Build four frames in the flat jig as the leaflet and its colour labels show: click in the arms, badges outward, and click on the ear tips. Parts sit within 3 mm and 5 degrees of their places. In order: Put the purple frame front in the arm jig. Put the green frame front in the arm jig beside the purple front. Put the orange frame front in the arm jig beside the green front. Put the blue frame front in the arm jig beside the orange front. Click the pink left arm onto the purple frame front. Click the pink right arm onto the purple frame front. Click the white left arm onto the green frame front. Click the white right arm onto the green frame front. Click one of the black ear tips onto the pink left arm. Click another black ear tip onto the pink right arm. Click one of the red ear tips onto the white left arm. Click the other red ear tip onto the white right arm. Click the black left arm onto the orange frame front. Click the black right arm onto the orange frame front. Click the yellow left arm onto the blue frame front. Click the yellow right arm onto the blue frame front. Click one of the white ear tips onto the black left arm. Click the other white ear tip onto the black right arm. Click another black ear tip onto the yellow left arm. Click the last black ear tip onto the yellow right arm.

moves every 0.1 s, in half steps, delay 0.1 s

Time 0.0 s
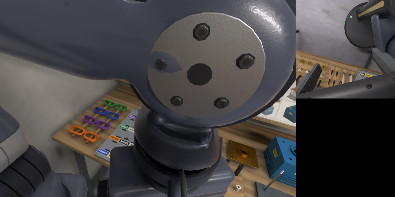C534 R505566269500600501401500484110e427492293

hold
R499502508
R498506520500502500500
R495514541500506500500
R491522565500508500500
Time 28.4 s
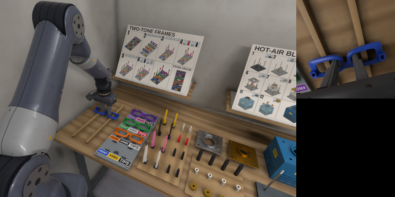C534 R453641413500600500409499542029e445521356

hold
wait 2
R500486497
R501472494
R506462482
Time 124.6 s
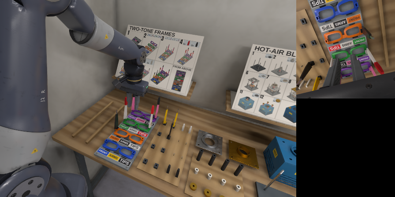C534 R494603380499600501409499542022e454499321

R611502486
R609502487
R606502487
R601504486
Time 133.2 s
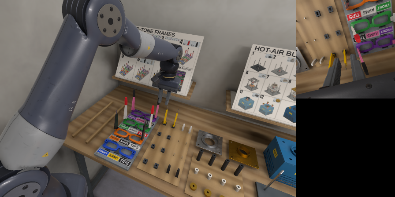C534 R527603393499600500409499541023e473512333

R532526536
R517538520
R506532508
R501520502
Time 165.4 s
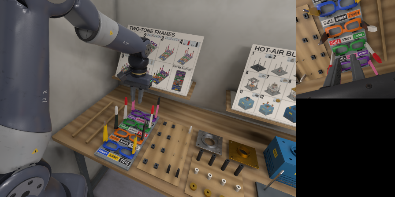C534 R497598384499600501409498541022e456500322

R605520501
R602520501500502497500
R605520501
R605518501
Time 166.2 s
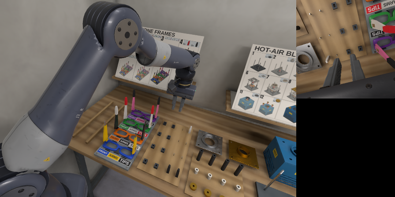C534 R541606385499600501409499541022e484519333

R579554501
R561572501
R537576500
R516564500
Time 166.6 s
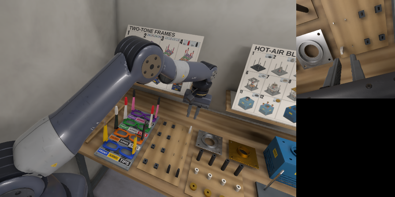C534 R562619385499600501409499541022e497536337

R503540500
R499522498
R497510500
hold
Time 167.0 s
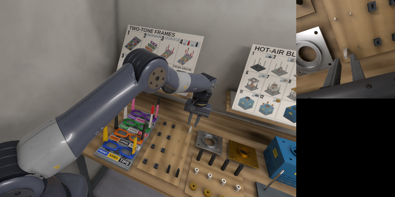C534 R564629385500600501409499541022e500542339

hold
hold
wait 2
R496496498
hold
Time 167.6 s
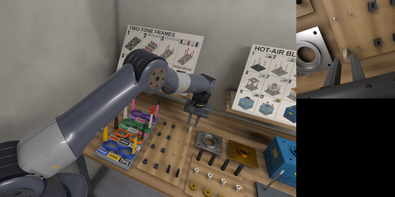C534 R564630385500600501409499541022e500542339

hold
hold
R499512498498500501500
R499526498
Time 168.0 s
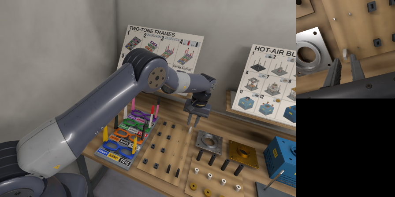C534 R564629385500600501409499541022e500541339

R499538498
R497542500
R497536500
R499520498
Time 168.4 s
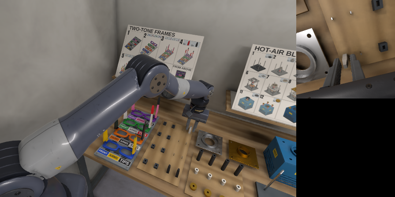C534 R564638385499600500409499542022e502546340

R499510498
hold
hold
R499496498500500500478
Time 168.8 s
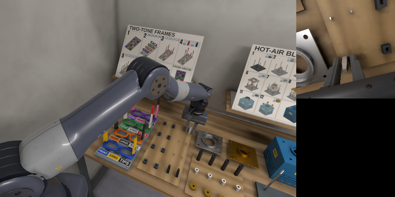C534 R564640385499600500409499542022e502547340

hold
hold
hold
hold
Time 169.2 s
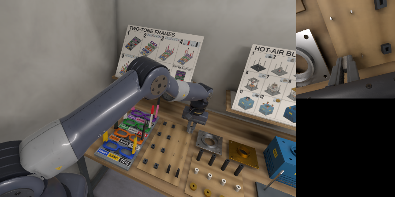C534 R564640385499600500409499542009e502547340

hold
R498486501
R497472500
R490448498502500499500
R479432494
R457426486
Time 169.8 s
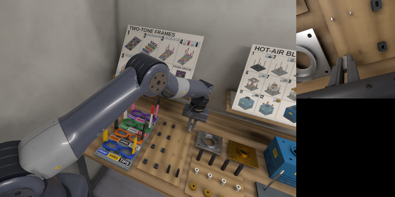C534 R563635385499600501409499542009e501543339

R435436481
R420444476
R411452475
R409456475
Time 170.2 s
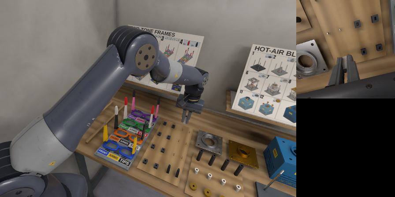C534 R551621382500600501409499542009e491526335

R407456473
R407454473
R410454473
R409456475
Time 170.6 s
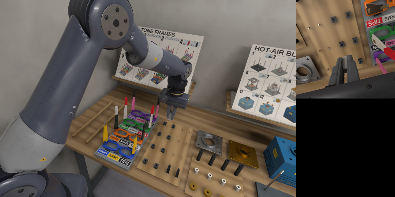C534 R531611376500600501409500542009e476510327

R411458475
R422464479
R435474481
R453498487
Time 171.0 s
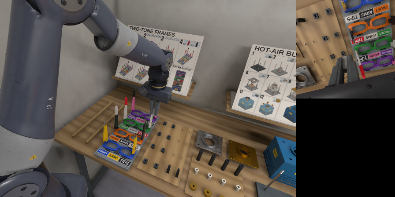C534 R512602371500600501409500542009e462500319

R471518493
R489524496
R497520500
R500510500
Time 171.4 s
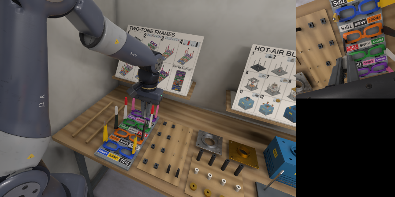C534 R505604369500600501409499542009e458499317

hold
hold
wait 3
R502500499
hold
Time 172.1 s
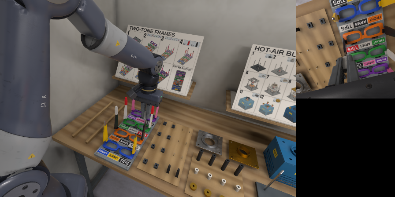C534 R505606369500600501409499542009e459499317

R500500500
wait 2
R500506500
R499512498
R499514498
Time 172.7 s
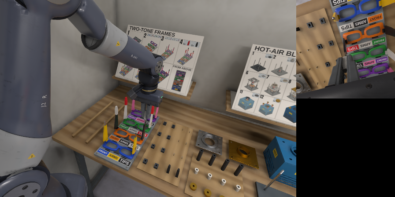C534 R505606369500600501409499542009e459499318

R499516498
R497526500
R497536500
R499536498
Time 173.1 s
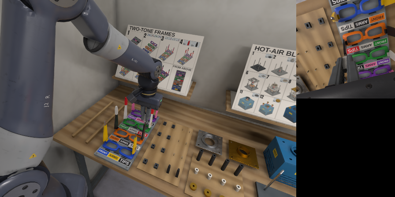C534 R505610369500600501409499542009e461500319

R499532498498498501500
R497526500
R497520500
R499514498
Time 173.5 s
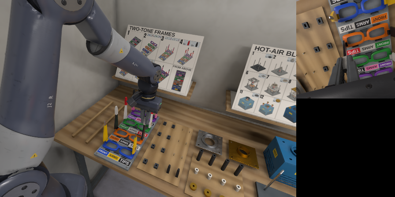C534 R505614369500600501409500541009e462501321

R499508498
R499500498
R499494498
hold
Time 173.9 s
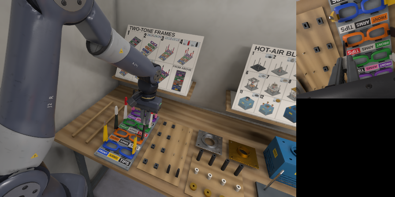C534 R505614369500600500409499541009e462501321

R500496500
hold
hold
R500502500
R500504500500500500513
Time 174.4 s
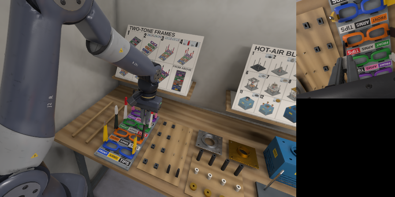C534 R505613369499600500409499541009e462501321

R500504500
hold
hold
hold
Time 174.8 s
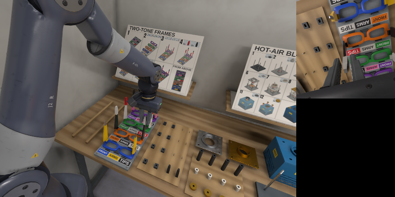C534 R505614369499600500409499541022e462502321

hold
R499486498
R499470498
R499450498
R502438496
R510448484
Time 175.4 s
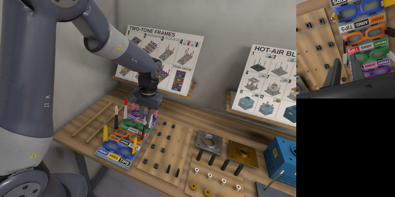C534 R505610369499600500409499541022e460500318

R520472471
R531502453
R541526437
R548538426
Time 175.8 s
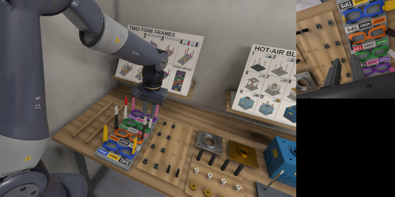C534 R509602363499600500409499541022e459498313

R551542418
R551544418
R553546420
R548552426
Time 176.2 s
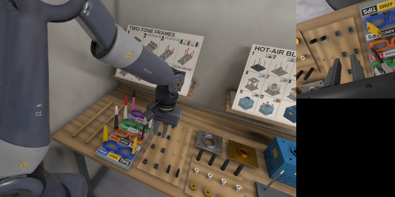C534 R520611346499600501409499541022e466499310

R541558437500502497500
R527564457
R513560478500500500500
R504542492
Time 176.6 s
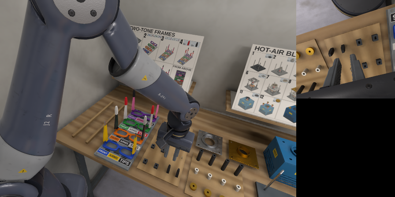C534 R529623332500600501409499542022e476504309

R500524497
R498510501
R498502501
hold
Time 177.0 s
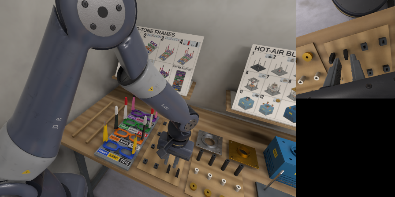C534 R529630331499600501409499541022e481507310

hold
R500512500
R500526500499502498500
R497538500
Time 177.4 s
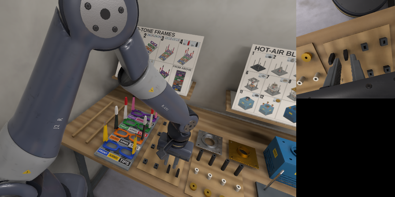C534 R529632331500600501409499542022e481507310

R497542500
R498534501
R498522501
hold
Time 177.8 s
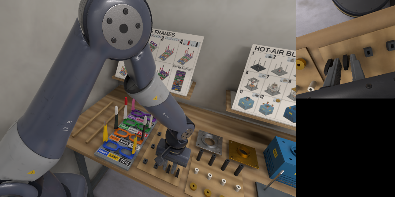C534 R529640331500600500409500542022e486511313

R500502500
hold
R500498500502500499478
hold
R499500498500500500500
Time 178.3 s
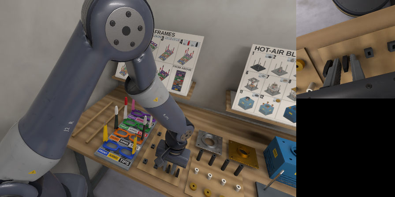C534 R529641331500600501409500542021e487512313

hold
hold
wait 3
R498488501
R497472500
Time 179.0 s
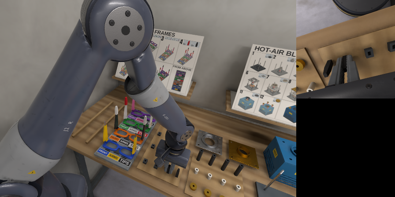C534 R529640331500600501409500542009e487512313

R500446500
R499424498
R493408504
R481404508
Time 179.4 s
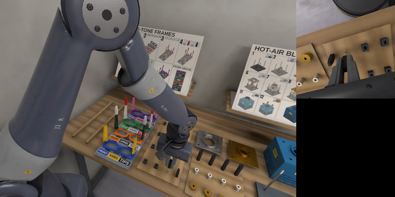C534 R529630331501600501409500542009e480506310

R461410519
R441422529
R426442539
R415460542500500503500
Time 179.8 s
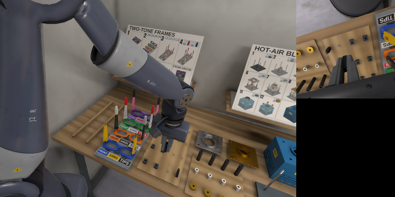C534 R521610335501600501409500542009e464498305

R411470546
R409472547
R409474547
R409474547
